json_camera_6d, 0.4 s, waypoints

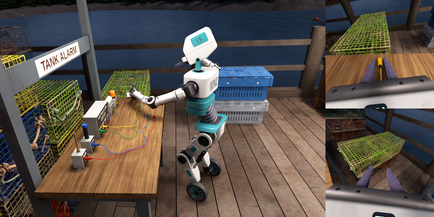R 166 -461 2434, -55 28 79, 72 -32 61, 50. L -288 -109 2322, -7 15 99, 99 -8 8, 30. Base. Camera 912, -4 -90 -43
{"right": {"position": [0.166, -0.461, 2.434], "rotation": [-0.429, -0.903, 0.026, 0.719, -0.325, 0.615], "gripper": 0.050}, "left": {"position": [-0.288, -0.109, 2.322], "rotation": [-0.093, -0.986, 0.142, 0.993, -0.082, 0.084], "gripper": 0.030}, "base": [0.000, 0.000, 0.000]}

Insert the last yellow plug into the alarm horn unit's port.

{"right": {"position": [0.166, -0.461, 2.434], "rotation": [-0.429, -0.903, 0.026, 0.719, -0.324, 0.615], "gripper": 0.050}, "left": {"position": [-0.288, -0.108, 2.323], "rotation": [-0.088, -0.985, 0.148, 0.993, -0.076, 0.088], "gripper": 0.000}, "base": [0.000, 0.000, 0.000]}
